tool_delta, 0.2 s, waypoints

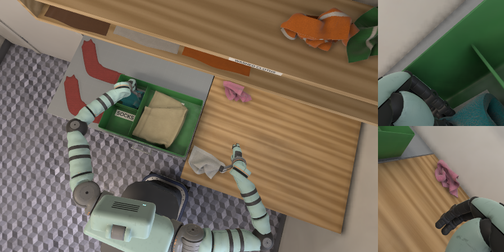R 228 1144 95, 0 100 0, 22 0 98, 44, tips 13 11 104, 18 67 105, 4 68 105. L -328 1252 492, -1 99 -10, -6 -10 -99, 1, tips 6 -28 104, 18 -39 104, 4 -45 107. Base. Camera 2073, 0 98 21, 100 0 0

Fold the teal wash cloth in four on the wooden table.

R501500500498500500501t500499500i500500500m500500500 L500504499500500500535t507512500i499475500m499481497 B500500500
